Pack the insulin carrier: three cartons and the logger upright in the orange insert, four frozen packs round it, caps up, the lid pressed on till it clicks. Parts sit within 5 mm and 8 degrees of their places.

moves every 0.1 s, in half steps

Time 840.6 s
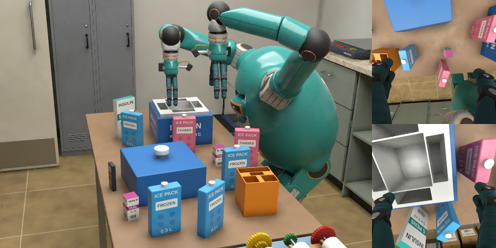C520 R486628677500600500513500401126t500425646i512574647m488574647e487582751 L524600606499600500488500599126t500575645i512426647m488426647e591559578

hold
R500494500e498506499 L500494500e496504492
R500478500e497508495 L503480500e489502481
R501462498500500503500e501498493 L503464500499500502500e489490479
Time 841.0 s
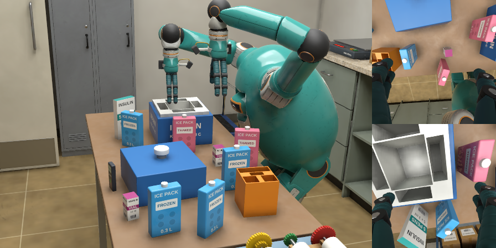C520 R486625677499600499512500401126t500425646i512574647m488574647e486583751 L524597606499600500488500599126t500575645i512426647m488426647e590560576

R503448500e505486491 L503450500e493472487
R503444500499500502500e509478492 L504444501500500503500e498460496
R502448501e512472494 L503448502e506450502
R502454501e516468495 L502454501e511442509
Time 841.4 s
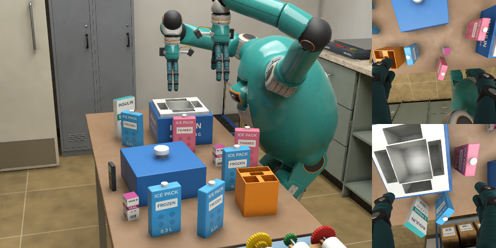C520 R486613678498600499513499401126t500425646i512574647m488574647e488578749 L525585606497600500487500599126t500575645i512426647m488426647e590551575

R500456500502500501500e518466496 L500458500e515436514
R500462500e519468495 L500462500e518436516
R501464498e522472497 L499464502e518434519
R500470500e525478497 L499468502e517430524
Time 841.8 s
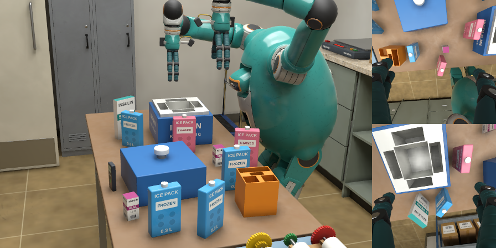C520 R486604677497600500513500401126t500425646i512574647m488574647e493571748 L525576606497600500488500599126t500575645i512426647m488426647e593537579

R497484500500500497500e528484497 L494480501501500498500e515428529
R496504499499500494500e519506495 L490498500501500496500e501454521
R496512499e505516497 L491508498e494486508
Re497514498
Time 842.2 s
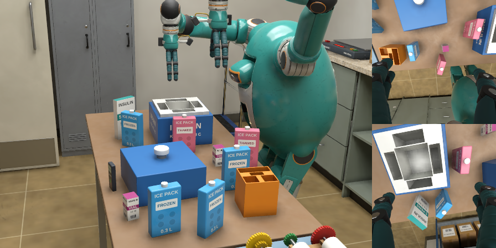C520 R486604677501600499512499401126t500425646i512574647m488574647e497571747 L524576606500600500487500599126t500575645i512426647m488426647e594526583

hold
L504494501
hold
L501500498500498500500
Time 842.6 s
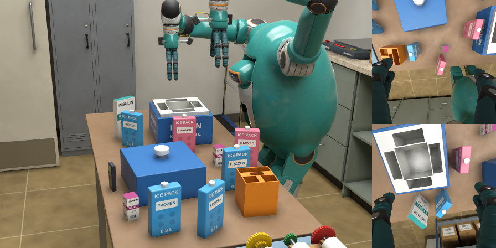C520 R486604677500600499512499401126t500425646i512574647m488574647e496571747 L524576606499600500487500599126t500575645i512426647m488426647e594527583

L499500494500494500500
L501500488499486502500
L501502483498478503500
L501504476498470503500
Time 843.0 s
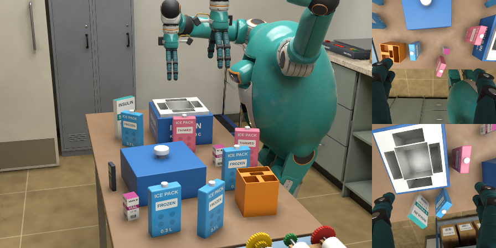C520 R486604677500600499512499401126t500425646i512574647m488574647e496571747 L524576604498600499478501597126t500575645i512426647m488426647e595527582

L501506470499462502500e514502498
R500500500 L503506464499454502500e517500501
L505508458498446503500e520502498
L506510454498440506500e522506494
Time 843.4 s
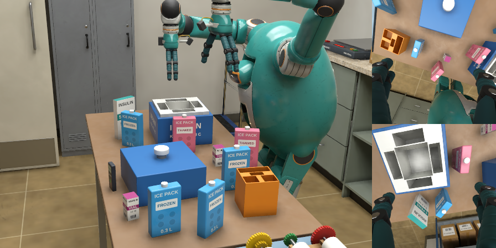C520 R486604677500600499512499401126t500425646i512574647m488574647e496571747 L524578595497600497441500581126t500575645i512426647m488426647e598528582

L508514451499434504500
L510518445499430504500
L511518443499426504500e523512493
L516520441501422506500e524516488
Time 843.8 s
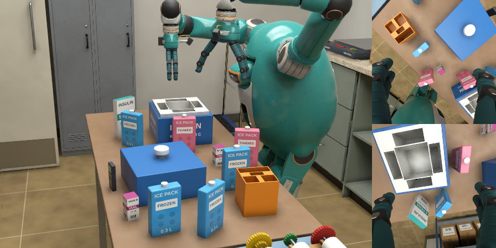C520 R486604677500600499512499401126t500425646i512574647m488574647e496571747 L527582583495600496408497539126t500575645i512426647m488426647e603530580

L518526441502420504500e525514491
L521526440502418504500e526514492
L524532443502418504500e523518490
L525534446502418504500e523518490
